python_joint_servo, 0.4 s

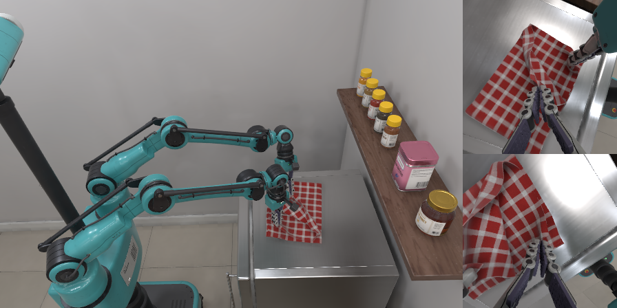R joints -23 66 109 0 90 78, 707 115 900, 0 0 -100, -82 -58 0, 2. L joints 11 63 108 22 90 -66, 765 228 939, 7 -37 -93, -82 -55 16, 2. Torso joints 172. Camera 648 -742 2005, -8 76 -65, 100 3 -9
right.servo_j([-0.410, 1.147, 1.898, -0.002, 1.564, 1.365])
right.gripper.move(0.002)
left.servo_j([0.198, 1.098, 1.883, 0.385, 1.569, -1.153])
left.gripper.move(0.002)
torso.move(0.172)

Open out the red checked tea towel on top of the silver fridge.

right.servo_j([-0.399, 1.039, 1.920, -0.018, 1.500, 1.276])
right.gripper.move(0.000)
left.servo_j([0.211, 0.976, 1.932, 0.378, 1.495, -1.207])
left.gripper.move(0.001)
